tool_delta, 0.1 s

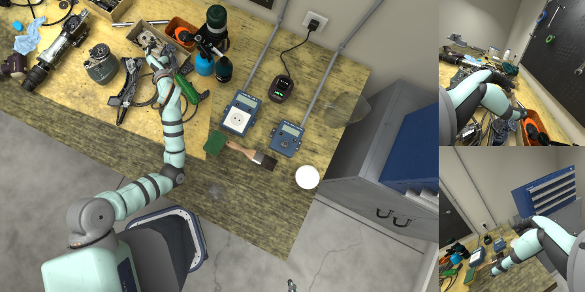R 137 754 -250, -32 37 87, 94 -3 35, 81, tips 13 -10 103, 18 89 104, 3 90 105. L -203 892 507, 29 35 89, 95 4 -32, 49, tips 13 -9 104, 18 -70 105, 4 -70 105. Camera 1098, 0 99 17, 100 0 0

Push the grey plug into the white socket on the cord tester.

R500500500500500500500 L451487486517486486501t500501500m500501500
